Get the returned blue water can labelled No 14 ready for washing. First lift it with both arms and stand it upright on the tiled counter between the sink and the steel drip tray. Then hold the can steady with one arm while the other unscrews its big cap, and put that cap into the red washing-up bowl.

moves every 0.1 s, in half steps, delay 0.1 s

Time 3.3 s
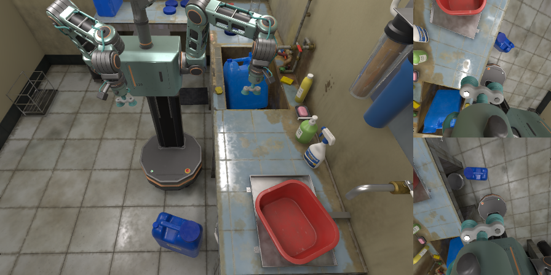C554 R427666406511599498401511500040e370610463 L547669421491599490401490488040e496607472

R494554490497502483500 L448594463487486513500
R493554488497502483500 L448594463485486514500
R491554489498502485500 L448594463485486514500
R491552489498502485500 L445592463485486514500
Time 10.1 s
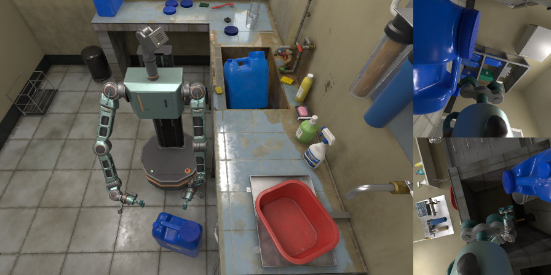C554 R407858375595500469500600500040e344805448 L471888381469500405500400500040e496817461

hold
hold
hold
hold
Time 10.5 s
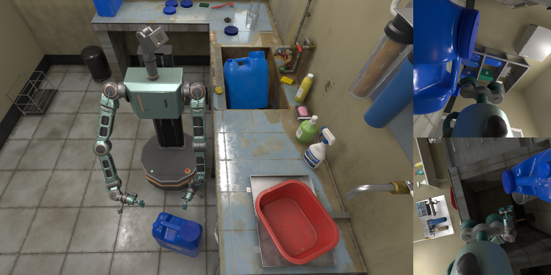C554 R407858375595500469500600500040e345805448 L471888381469500405500400500040e496817461

R498504501 L500504500
R500512500e498512501 L500512500e500512500
R500520500e496520500 L498520501e502522496
R500528500e495528499 L500530500e502530496
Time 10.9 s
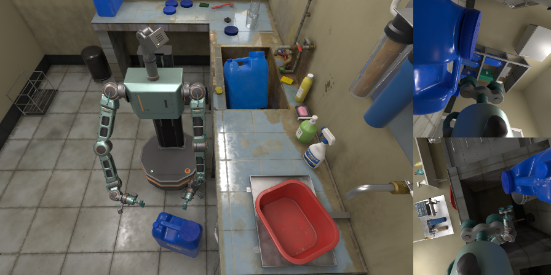C554 R407861375595500469500600500040e345807448 L471890381469500405500400500040e496820461

R500536500e497536499 L502536499e502536499
R500542500e503542501 L500542500e501542502
R500550500e511548503 L500550500e496548509
R500552500e516550504 L500552500e495550515
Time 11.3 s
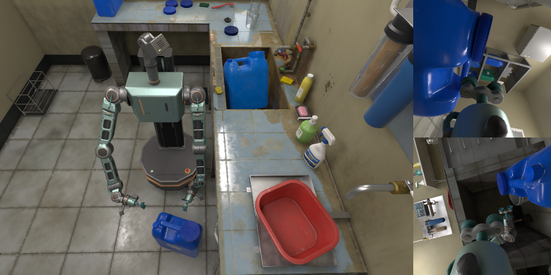C554 R407870375595500469500600500040e345816448 L471899381469500405500400500040e496828462

R500550500e514548503 L500550500e494548510
R500544500e505544501 L500544500e499544503
R500542500e497542499 L500542500e502542499
R500540500e497542499 L500542500e502542499
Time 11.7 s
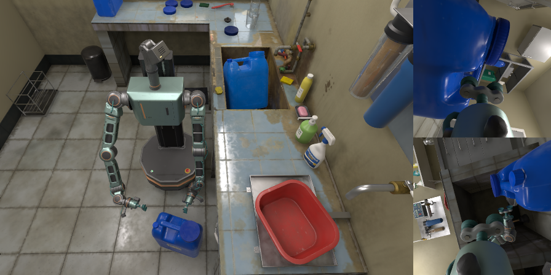C554 R407880375595500469500600500040e347826448 L471909381469500405500400500040e495838464

R500542500e500542500 L500542500e500542500
R500544500e503544501 L500544500e499544503
R500542500e498542501 L500542500e500542500
R500540500e496540500 L500540500e501540497
